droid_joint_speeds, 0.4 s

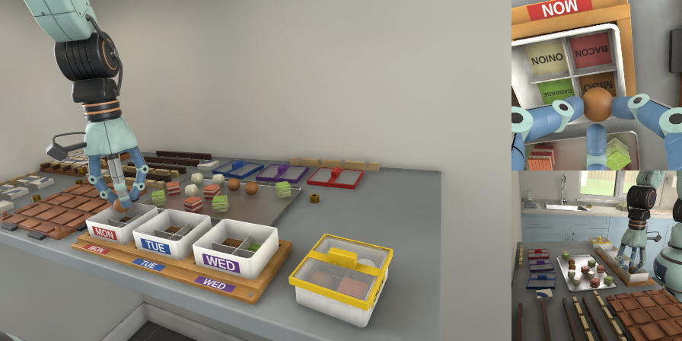R joints -35 16 129 -9 30 -22, 281 210 921, -1 -1 -100, 42 91 -1, 21, tips 0 -20 146, 18 11 146, -13 7 144. Torso joints 279. Base. Camera 63 -368 1146, 66 67 -34, 68 -73 -11

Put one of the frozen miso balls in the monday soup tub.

[0.00, 0.01, 0.00, 0.00, -0.01, 0.00, 0.86, 0.000, -0.012, 0.004, 0.011, 0.013, 0.006, 0.000, 0.000, 0.000, 0.000, 0.000, 0.000, 0.000]
